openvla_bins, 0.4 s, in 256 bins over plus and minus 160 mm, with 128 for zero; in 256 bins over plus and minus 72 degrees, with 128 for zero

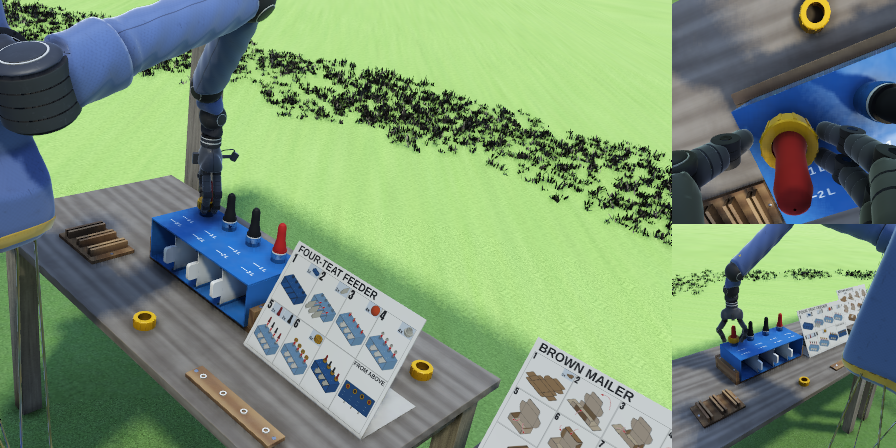R -385 -68 2130, -15 89 43, 35 45 -82, 65, tips 0 -44 177, 15 43 178, -15 43 178. Base. Camera 1093, 14 -89 -43

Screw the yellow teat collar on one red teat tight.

127 129 127 139 61 96 109 128 128 128 128 128 128 128 128 128 128 128 128
